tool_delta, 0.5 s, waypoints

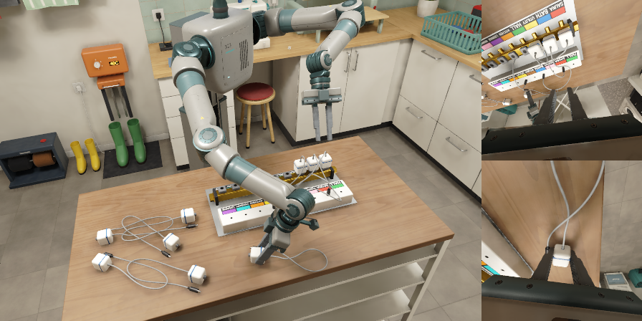R 15 924 688, -42 91 5, -12 0 -99, 39. L 253 700 1002, 4 82 -58, 100 -1 5, 29. Base. Camera 949, -3 62 79, 100 5 0

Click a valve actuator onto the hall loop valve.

R490498477500501500490 L500500500 B500500500
